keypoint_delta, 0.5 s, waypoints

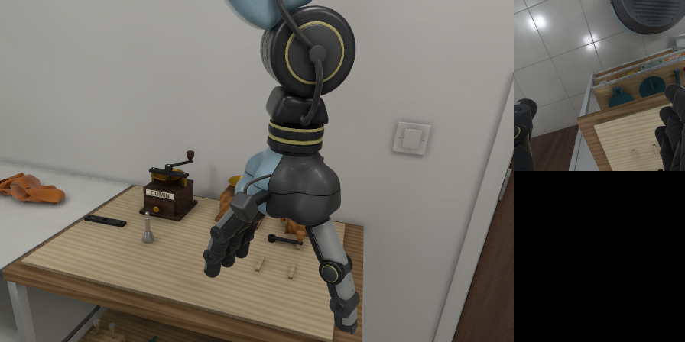R 49 295 391, 0 100 0, -80 0 60, 152, tips 0 -91 176, 30 88 178, 0 88 178, -30 88 178. Camera 550, 2 36 93, 100 -6 0

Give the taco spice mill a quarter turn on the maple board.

R489512614496500516503500481t500505500i500492500m500492500r500492500
